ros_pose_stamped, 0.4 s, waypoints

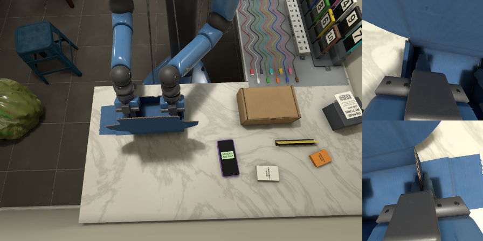R 530 -90 20, 53 14 -83, 26 -96 0, 11. L 495 98 44, 45 16 -88, 26 -96 -4, 0. Base. Camera 741 186 857, -30 -7 -95, -21 98 -1
right_pose: {position: {x: 0.5298, y: -0.0896, z: 0.0205}, orientation: {x: -0.949, y: -0.128, z: -0.285, w: 0.038}}
right_gripper: {position: 0.0105}
left_pose: {position: {x: 0.4947, y: 0.0985, z: 0.0437}, orientation: {x: -0.962, y: -0.122, z: -0.241, w: 0.053}}
left_gripper: {position: 0.0000}
base: {forward: 0.0000, left: 0.0000, turn_left: 0.000}

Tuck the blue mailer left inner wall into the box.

right_pose: {position: {x: 0.5273, y: -0.0896, z: 0.0384}, orientation: {x: -0.953, y: -0.128, z: -0.271, w: 0.037}}
right_gripper: {position: 0.0120}
left_pose: {position: {x: 0.4953, y: 0.0921, z: 0.0332}, orientation: {x: -0.985, y: -0.132, z: -0.115, w: 0.013}}
left_gripper: {position: 0.0028}
base: {forward: 0.0000, left: 0.0001, turn_left: 0.001}
